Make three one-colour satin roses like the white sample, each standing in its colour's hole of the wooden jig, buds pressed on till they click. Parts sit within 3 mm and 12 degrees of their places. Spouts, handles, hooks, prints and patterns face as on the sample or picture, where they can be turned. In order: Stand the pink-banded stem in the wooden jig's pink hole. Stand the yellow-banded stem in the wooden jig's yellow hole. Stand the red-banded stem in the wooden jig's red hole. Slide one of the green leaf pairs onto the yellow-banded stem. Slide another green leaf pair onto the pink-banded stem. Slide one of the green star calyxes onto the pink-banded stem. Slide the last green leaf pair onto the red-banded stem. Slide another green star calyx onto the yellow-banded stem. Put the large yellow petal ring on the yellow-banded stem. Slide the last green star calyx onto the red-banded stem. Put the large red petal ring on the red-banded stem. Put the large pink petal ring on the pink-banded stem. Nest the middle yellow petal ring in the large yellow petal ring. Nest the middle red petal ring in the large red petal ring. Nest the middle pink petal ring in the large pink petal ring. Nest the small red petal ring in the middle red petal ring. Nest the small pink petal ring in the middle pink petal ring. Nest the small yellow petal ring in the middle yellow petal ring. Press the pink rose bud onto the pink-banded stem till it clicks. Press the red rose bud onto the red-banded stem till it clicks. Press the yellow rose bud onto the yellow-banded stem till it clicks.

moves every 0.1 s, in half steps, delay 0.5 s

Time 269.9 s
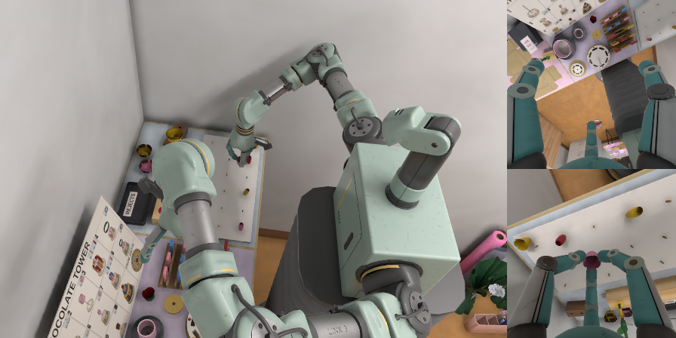C551 R516797495500600500420500440022t500482647i516510646m483510646e573704518 L486693353500600500503500600142t500582647i571459647m429459647e514646289

R406426453500496500500
R404424454
R405424455
R407426454501498502500
R411430456
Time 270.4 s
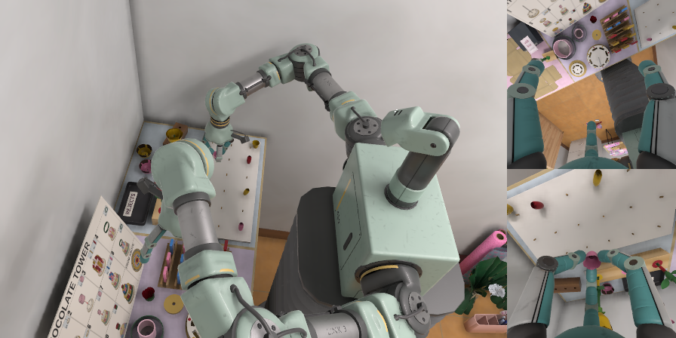C551 R493780484500600500421500438022t500482647i516510646m483510646e554703513 L486693353500600500503500600142t500582647i571459647m429459647e514646289

R416434457
R427444464
R440456469
R459472478
R475486486
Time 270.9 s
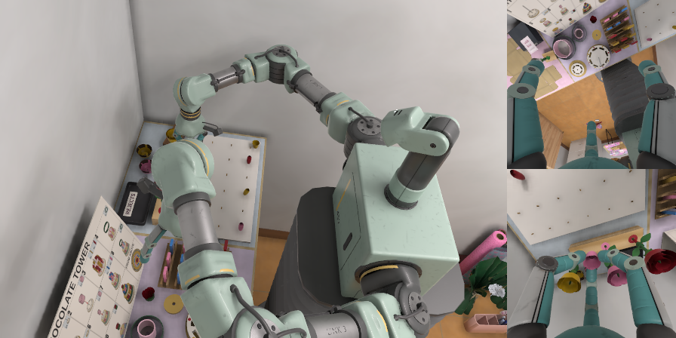C551 R474766476500600500422500437022t500482647i516510646m483510646e538699505 L486693353500600500503500600142t500582647i571459647m429459647e514646289

R490496493
R498502497
hold
hold
hold
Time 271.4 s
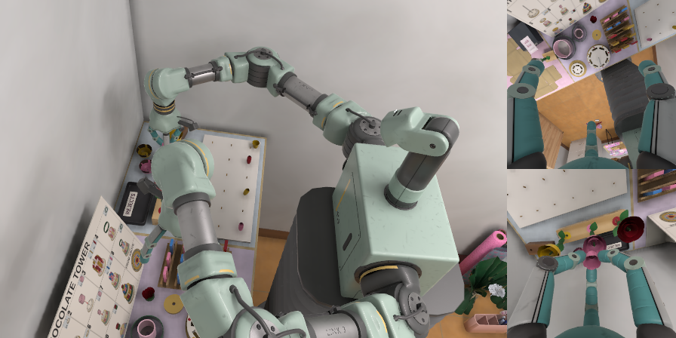C551 R458755468500600500423500436022t500482647i516510646m483510646e525694494 L486693353500600500503500600142t500582647i571459647m429459647e514646289

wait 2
R503500498
R503506498
R503524498
R503540498
R503550498
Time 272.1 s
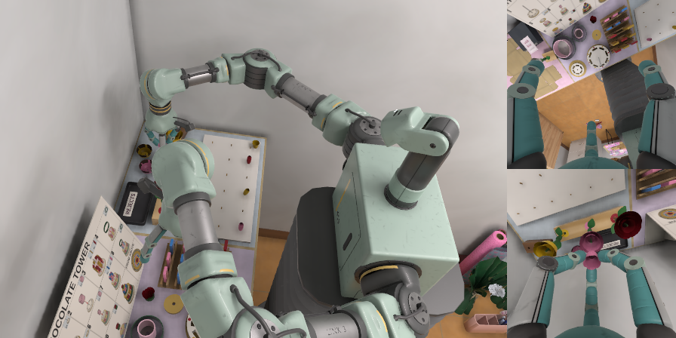C551 R456755468500600500423500437022t500482647i516510646m483510646e523695492 L486693353500600500503500600142t500582647i571459647m429459647e514646289

R503550500
R503540498
R504528499
R504520499
R504514499
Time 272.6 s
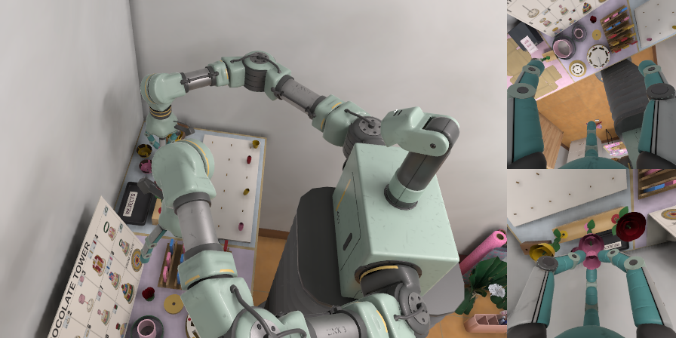C551 R456761468500600500423500436022t500482647i516510646m483510646e523698492 L486693353500600500503500600142t500582647i571459647m429459647e514646289

R504510499
R506506498
R504502499
hold
hold
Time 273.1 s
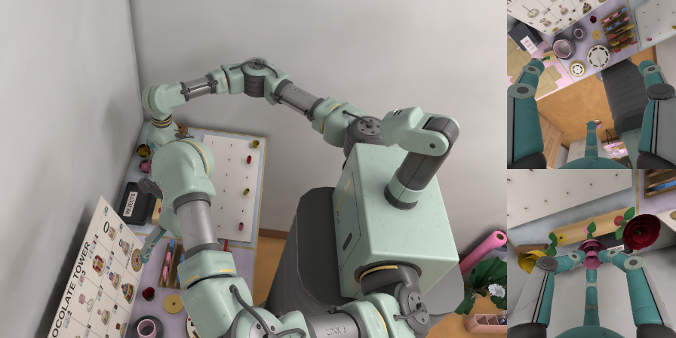C551 R456768468500600500423500437022t500482647i516510646m483510646e523702492 L486693353500600500503500600142t500582647i571459647m429459647e514646289

Rm504497499
hold
Rt500503499i496498499m503497499
Rt500501499i499499499m501499499
Rt500499500i501500500m500500499
Rt500498500i502501500m498501500
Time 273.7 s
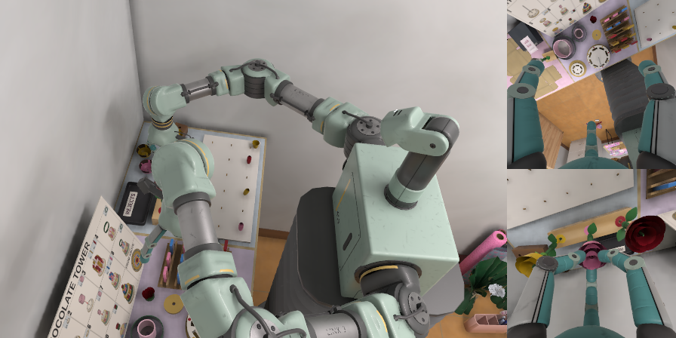C551 R457770468500600500423500437022t500482647i516510646m483510646e524703492 L486693353500600500503500600142t500582647i571459647m429459647e514646289

Rt500497500i503502500m497502500
Rt500496500i504502500m497502500
Rt500496500
Ri502501500
hold
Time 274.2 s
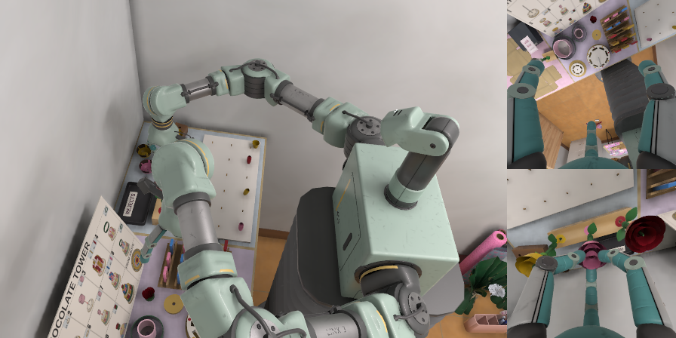C551 R457770468500600500423500437023t500481647i517510647m482510647e524703492 L486693353500600500503500600142t500582647i571459647m429459647e514646289

hold
R503492498
R503486498
R504480499
R519478509
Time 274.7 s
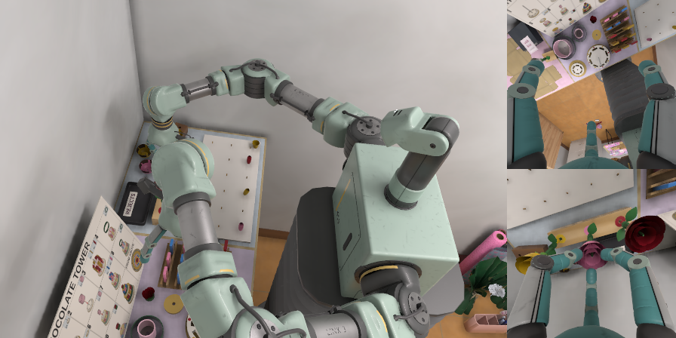C551 R457770468500600500423500437033t500475647i521512647m479512647e524703492 L486693353500600500503500600142t500582647i571459647m429459647e514646289

R537482523
R558494542
R573508556
R587524568
R595532572
R597536575
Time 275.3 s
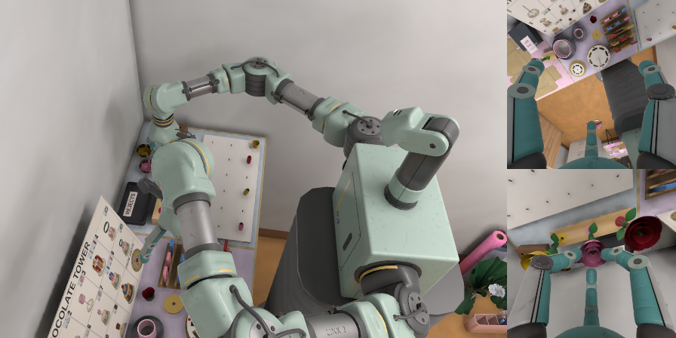C551 R459767470500600500423500436033t500475647i521512647m479512647e526701494 L486693353500600500503500600142t500582647i571459647m429459647e514646289

R598538572
R598538572
R599538574
R599538574
R597538575
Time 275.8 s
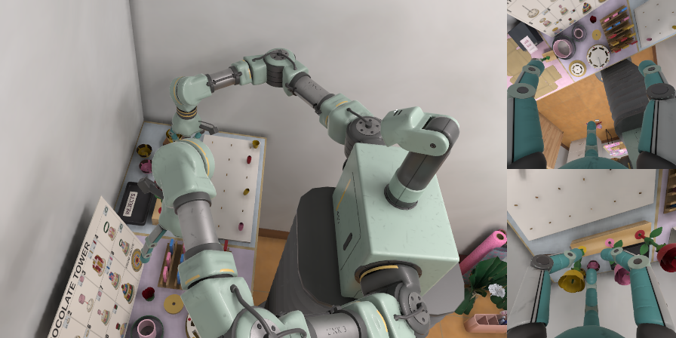C551 R477772485499600500423500437033t500475647i521512647m479512647e544703508 L486693353500600500503500600142t500582647i571459647m429459647e514646289

R599538574
R597538575
R599538574
R597538575
R596538573
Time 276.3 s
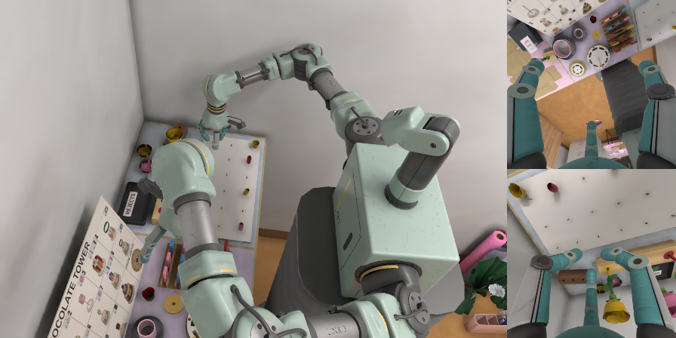C551 R498782501499600500423500437033t500475647i521512647m479512647e565703517 L486693353500600500503500600142t500582647i571459647m429459647e514646289

R592540571
R582544561
R568548552
R546546533
R527538517
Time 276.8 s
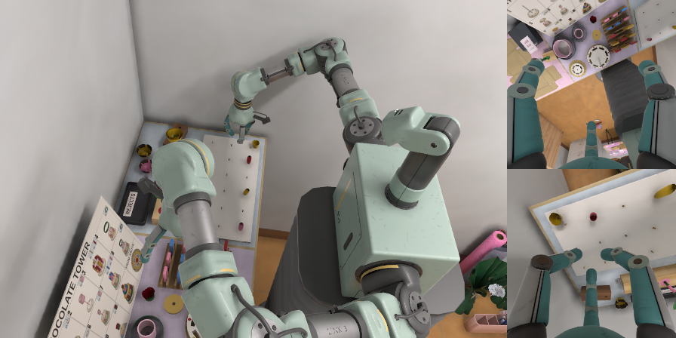C551 R519791518500600500423500437033t500475647i521512647m479512647e582698520 L486693353500600500503500600142t500582647i571459647m429459647e514646289

R512524506
R506512501
hold
hold
hold
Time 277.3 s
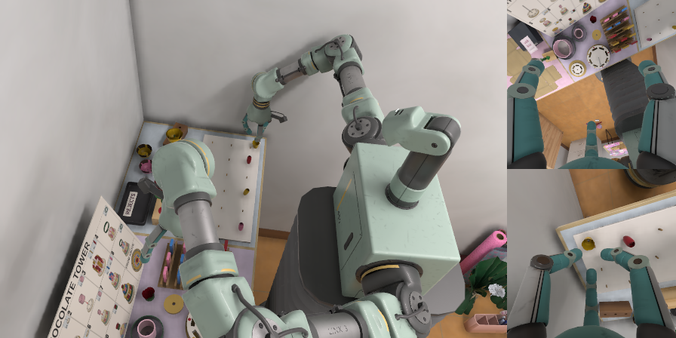C551 R532801529500600500423500436033t500475647i521512647m479512647e587697520 L486693353500600500503500600142t500582647i571459647m429459647e514646289

R503502498
R503510498
R505526496
R505540496
R503542498
R500534497t500501500i500499500
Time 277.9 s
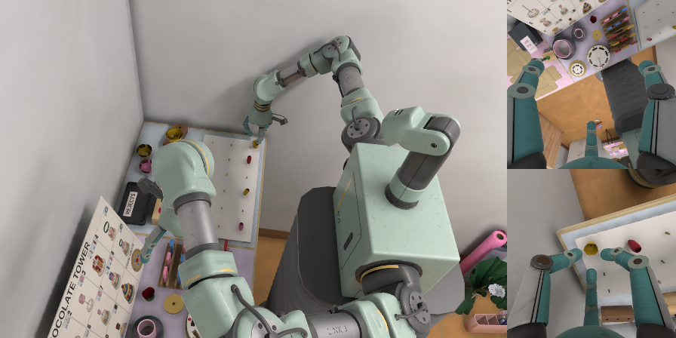C551 R533803529500600500423500437033t500475647i521512647m479512647e586698520 L486693353500600500503500600142t500582647i571459647m429459647e514646289

R502522499t500504498i495497498m505497498
R503512498t500503500i498499500m502499500
Rt500503499i496498499m504498499
hold
Rt500500501i500500501m499500501
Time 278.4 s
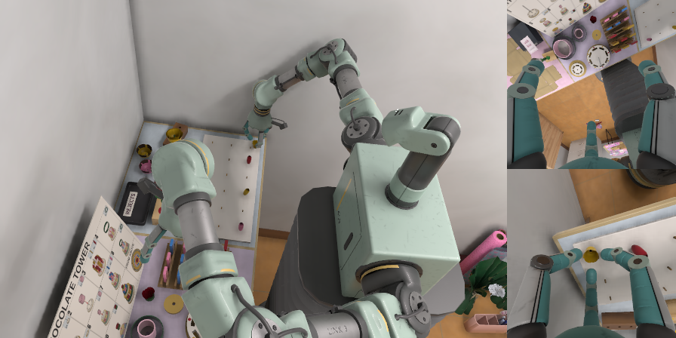C551 R533810529500600500423500437033t500475647i521512647m479512647e584701520 L486693353500600500503500600142t500582647i571459647m429459647e514646289

Rt500503501i497498501m503498501
hold
Rt500505500i496497500m504498500
Rt500503498i497498498m503498498
Rt500504498i495497497m505497497
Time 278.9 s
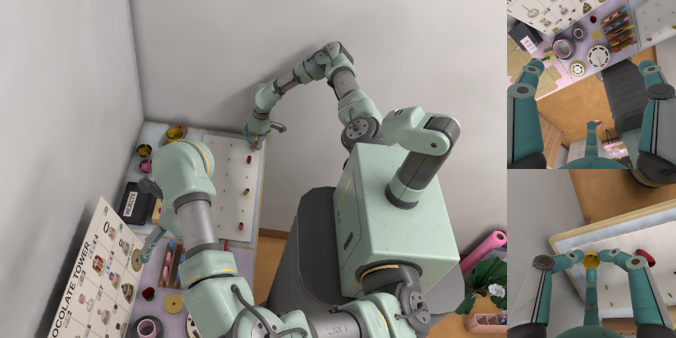C551 R533813529500600500423500437025t500479646i518510646m483510646e582703520 L486693353500600500503500600142t500582647i571459647m429459647e514646289

hold
hold
Ri496498498m504498498
hold
hold
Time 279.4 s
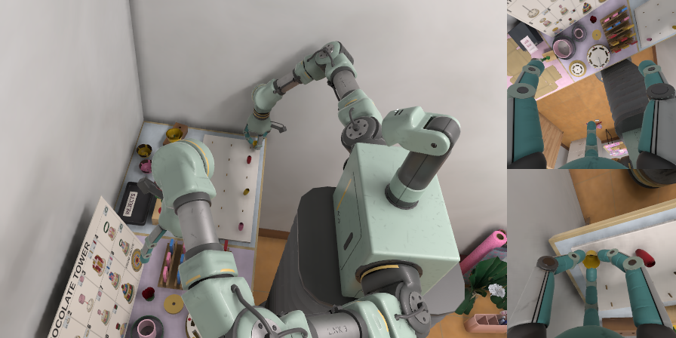C551 R533813529500600500423500437023t500481647i517510647m483510647e582703520 L486693353500600500503500600142t500582647i571459647m429459647e514646289

hold
R502492499
R502484499
R500474497
R499464496500498500500
R495454494
R482444489500496500500
R464438482500494500500
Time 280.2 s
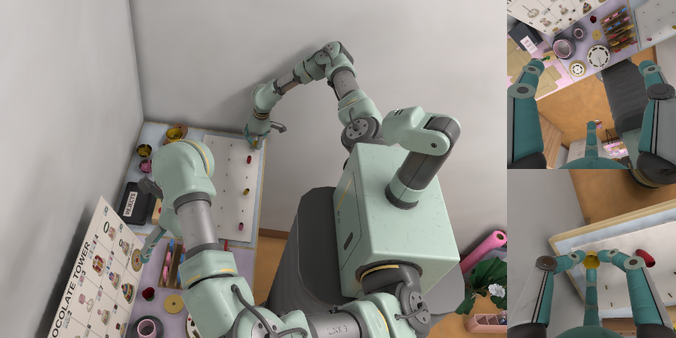C551 R533813529500600500423500436022t500481647i516509646m483510646e582702520 L486693353500600500503500600142t500582647i571459647m429459647e514646289

R441432471500492500500
R423428462500490500500
R409426457500486500500
R403426452500484500500e441510494
R401426453500482500500
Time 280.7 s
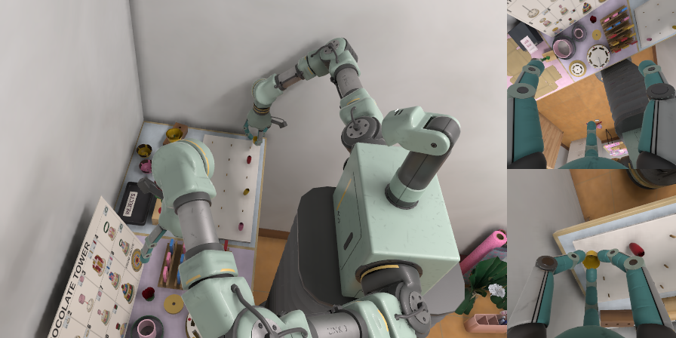C551 R532805529500600500423500436022t500481647i516509646m483510646e585699520 L486693353500600500503500600142t500582647i571459647m429459647e514646289

R400426452500482500500
R401426453500482500500
R400426452500480500500
R401426453500480500500
R400426452500482500500
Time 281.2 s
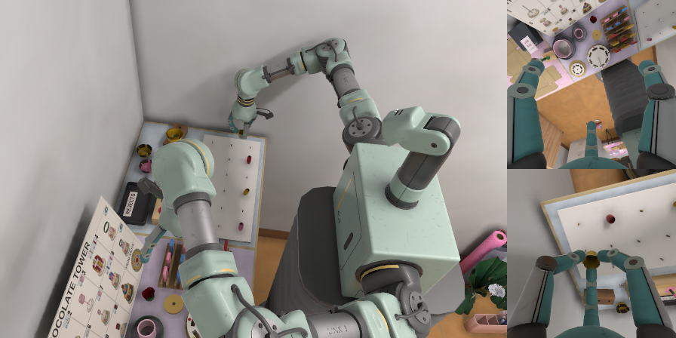C551 R516791521500600500429500429022t500481647i516509646m483510646e579700520 L486693353500600500503500600142t500582647i571459647m429459647e514646289

R400426452500482500500
R400426452501484502500
R404430454501484502500
R411434456501488502500e405474448
R422444461500490500500e413478445
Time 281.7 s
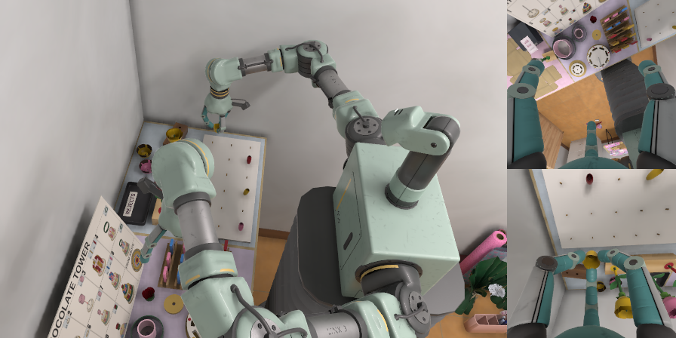C551 R493775511500600500440500420022t500481647i516509646m483510646e562701516 L486693353500600500503500600142t500582647i571459647m429459647e514646289

R435454466500494500500
R454470474500496500500
R473488483
R490498493
R498500497501500502500
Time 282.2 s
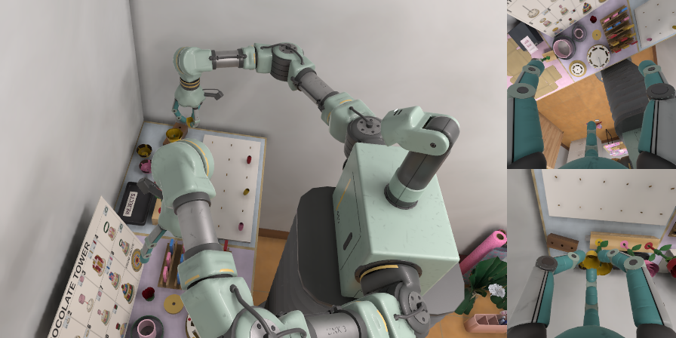C551 R471760501500600500451500413022t500481647i516509646m483510646e542698507 L486693353500600500503500600142t500582647i571459647m429459647e514646289

hold
hold
hold
hold
hold
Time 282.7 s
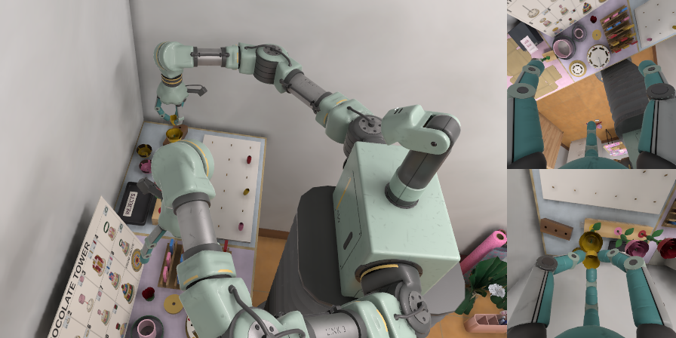C551 R461755497500600500453500412022t500481647i516509646m483510646e532696500 L486693353500600500503500600142t500582647i571459647m429459647e513646289

R502502496
R503510498
R503528498
R503542498
R503552498
R502550499
R502538499
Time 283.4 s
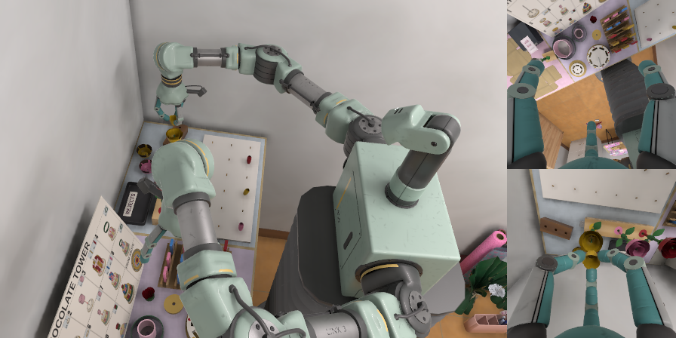C551 R460755497500600500453500412022t500481647i516509646m483510646e532696500 L486693353500600500503500600142t500582647i571459647m429459647e513646289

R500526497
R498518497
R493512498
R492508496
R495504496
